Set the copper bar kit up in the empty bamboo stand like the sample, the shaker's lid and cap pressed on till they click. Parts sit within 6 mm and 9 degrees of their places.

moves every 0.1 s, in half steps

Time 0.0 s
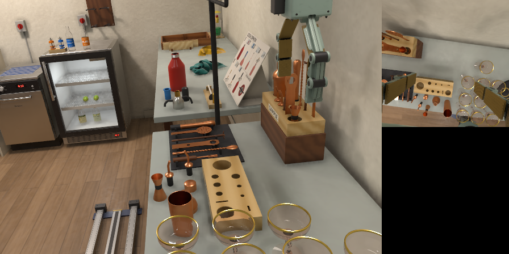C525 R556567438500600500508500400176e463437380

hold
R500504500
R500516500e500514500
R500530500e500532500
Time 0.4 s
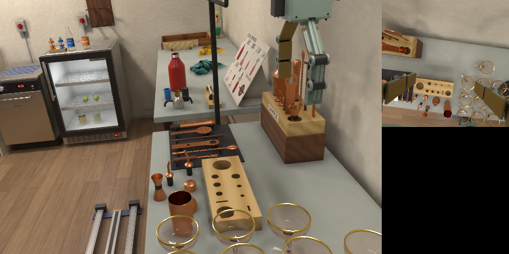C525 R556570438500600500508500400176e463438380

R500544500e500544500
R500550500e502546501
R500552500e502544501
R500548500e502542501
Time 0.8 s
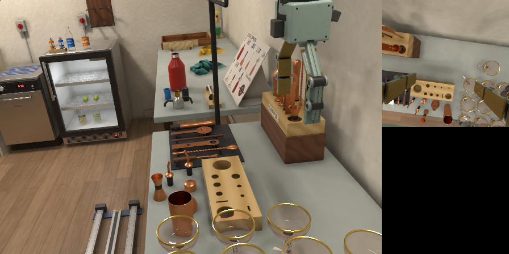C525 R556581438500600500508500400176e464448381

R500540500e500540500
R500538500e498540499
R500538500e498540499
R500538500e498540499
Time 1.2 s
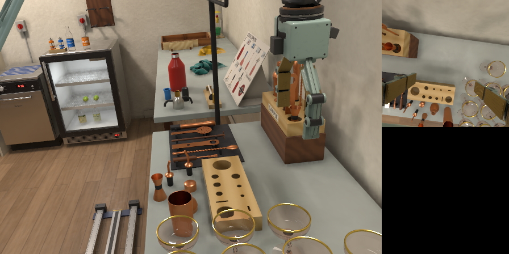C525 R556589438500600500508500400176e464456381

R500540500e500540500
R500540500e500540500
R500536500e498538499
R500526500e497536497
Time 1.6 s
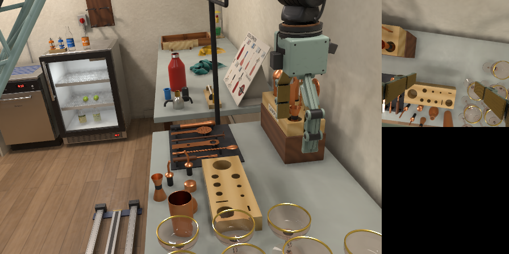C525 R556598438500600500508500400176e464465381

R500512500e497522497
hold
hold
hold
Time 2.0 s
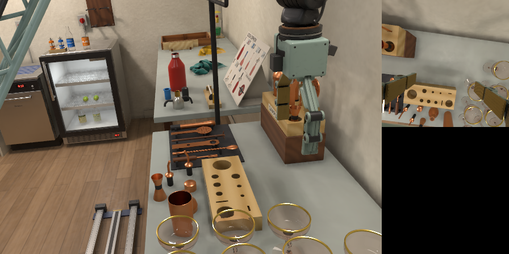C525 R556598438500600500508500400176e463468380

R500504500
R498502499500500500460
R491504503500492500460
R478506509500482500460
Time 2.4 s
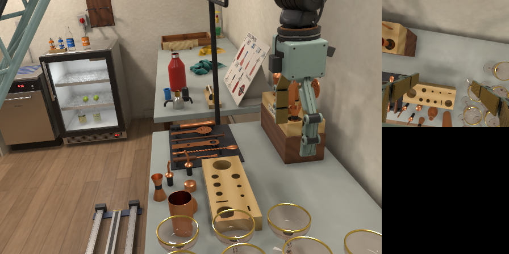C525 R554599438500600500512500401156e463468380

R454510518500464500460
R432514528500446500460
R413520534500432500460
R405522538500424500460
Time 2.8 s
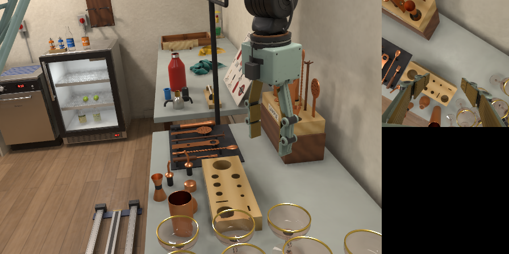C525 R539603445501600500553500415098e455464382

R401522539499422502460
R401522539499422502460
R403524539499422502460
R403524537499422502466
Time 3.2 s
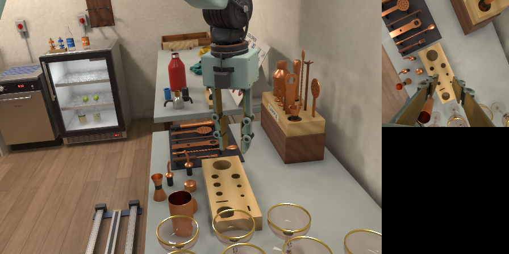C525 R517608453502600499592498460041e444460386

R430518527501442504500
R468508513
R497502501501496504500
hold
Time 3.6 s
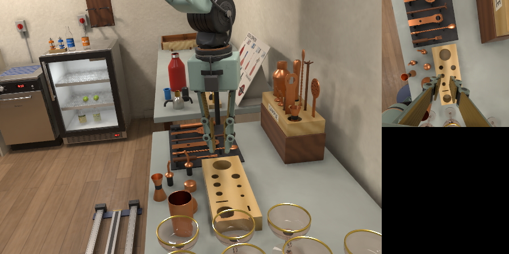C525 R510609456501600499598499478028e440459387

R503500499501502503500
hold
hold
R503500499
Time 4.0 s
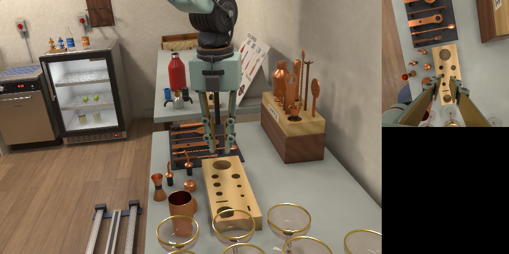C525 R511609456500600500597500478028e441459387

R503500497 B500500501
R506500496500502500500 B500500503
R507500492 B500500505
R510500489500502500500 B500500506
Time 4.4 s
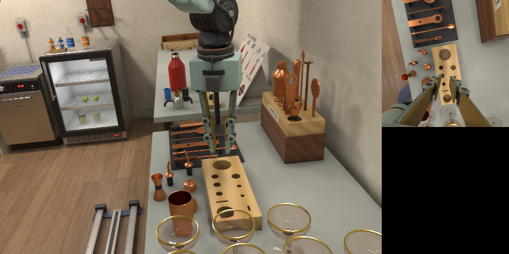C525 R511609456500600500597500478028e441459387

R513500487500502500500 B500500507
R513500485500504500500 B500500508
R516500482500504500500 B500500509
R520500479500504500500 B500500510
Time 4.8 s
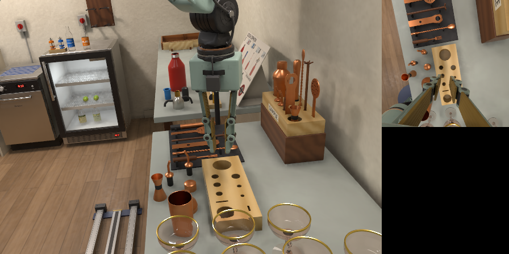C525 R511609455500600500597500478028e441459387

R520500477500504500500 B500500511
R520500477500506500500 B500500513
R523500474498506499500 B500500514
R527500471498506499500 B500500515
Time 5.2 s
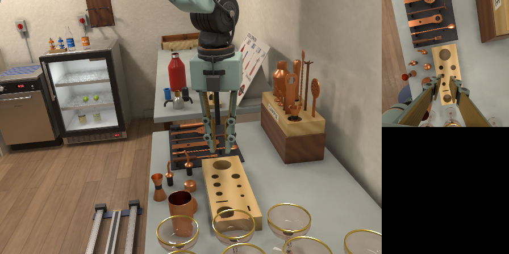C525 R511609455500600500597500477028e441459387

R529500470501506498500 B500500516
R530500468501506498500 B500500517
R530500466500508500500 B500500517
R533500465498508499500 B500500518
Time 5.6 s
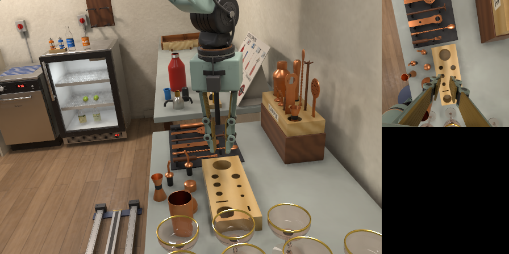C525 R511609455500600500597500477028e441459387

R534500461498508499500 B500500520
R534502461500508500500 B500500521
R537500460500508500500 B500500521
R537500458498508499500 B500500521
